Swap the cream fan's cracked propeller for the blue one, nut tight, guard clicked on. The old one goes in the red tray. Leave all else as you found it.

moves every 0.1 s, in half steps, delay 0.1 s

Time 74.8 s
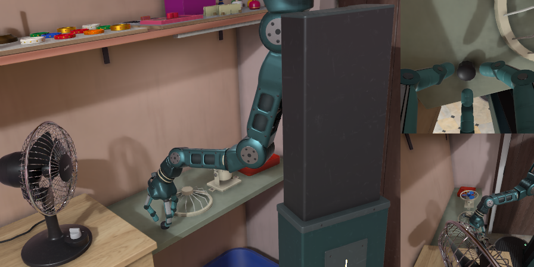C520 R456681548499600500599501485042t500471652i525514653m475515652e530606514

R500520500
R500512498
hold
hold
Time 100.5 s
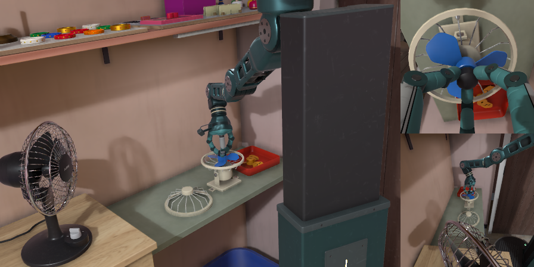C520 R511651619502599512512488599022t500481651i516509651m482510651e532574568

R502496502500594502500
R502494502502580502500
R502494502502574500500
R502494500502572500500
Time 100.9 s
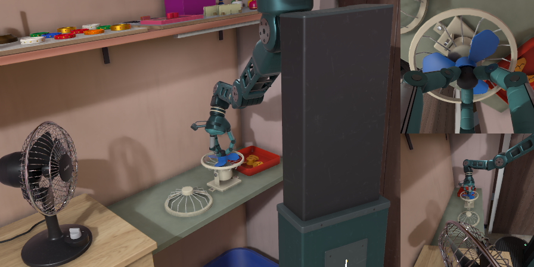C520 R511651619509599508570488571022t500481651i516509651m482510651e536581563

R502494500502554502500
R504494500502536502500
R502498498500488500500
hold
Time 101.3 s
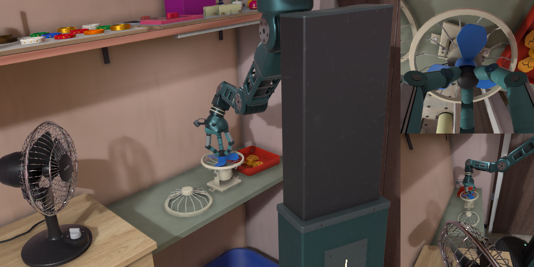C520 R511651619511599505588488547023t500482651i517510651m482510651e537583562

hold
hold
hold
R502498498502510500500
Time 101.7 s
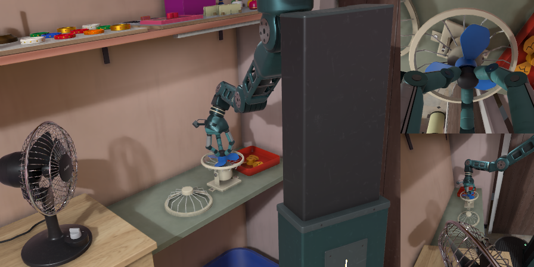C520 R511651619511599505583488555022t500482651i517510651m482510651e536583562

R502498498504518500500
R502496498504522502500
R502496498502522502500
R502496500500518500500
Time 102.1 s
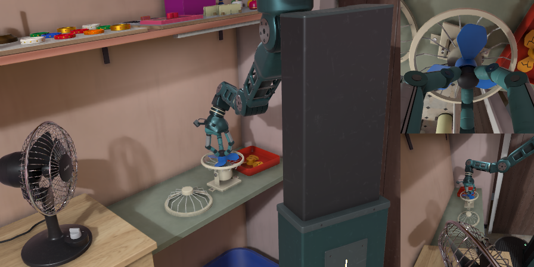C520 R510651619511599505589488545022t500483650i518510652m482510651e537585560

R502498498500494500500t500530480m539479466
R504498500t500528481m539479466
Rm539479466
Ri458477463m539479466
